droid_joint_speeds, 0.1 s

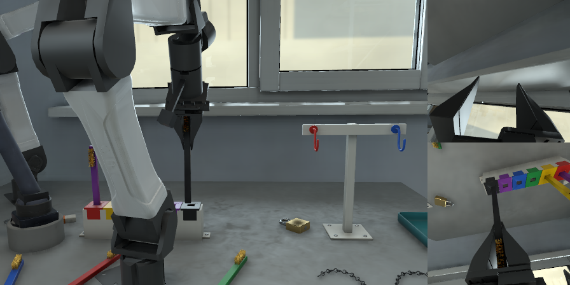R joints 29 -26 111 69 81 -14, 237 -183 187, 30 35 -89, -72 69 2, 11. L joints 0 -12 76 84 89 6, 310 292 292, 52 -2 -85, -8 99 -7, 75. Camera -196 -756 308, 65 74 -16, 75 -66 -1

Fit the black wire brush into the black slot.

[0.00, 0.07, -0.06, 0.00, 0.00, 0.00, 0.99, 0.00, 0.00, 0.00, 0.00, 0.00, 0.00, 0.00]
